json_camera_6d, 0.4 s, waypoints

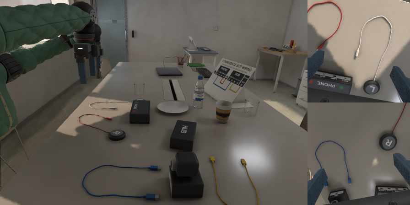R -243 -98 768, -1 94 35, 0 -35 94, 110. L -340 -203 1223, -1 94 35, -1 -35 94, 110. Base. Camera 516, 1 -93 -36
{"right": {"position": [-0.243, -0.098, 0.768], "rotation": [-1.000, -0.012, -0.009, -0.004, -0.353, 0.936], "gripper": 0.110}, "left": {"position": [-0.340, -0.203, 1.223], "rotation": [-1.000, -0.012, -0.011, -0.007, -0.354, 0.935], "gripper": 0.110}, "base": [0.000, 0.000, 0.000]}

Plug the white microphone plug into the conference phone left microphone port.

{"right": {"position": [-0.246, -0.098, 0.766], "rotation": [-1.000, -0.011, -0.009, -0.004, -0.354, 0.935], "gripper": 0.110}, "left": {"position": [-0.343, -0.204, 1.221], "rotation": [-1.000, -0.011, -0.011, -0.006, -0.355, 0.935], "gripper": 0.110}, "base": [0.014, 0.007, -0.002]}
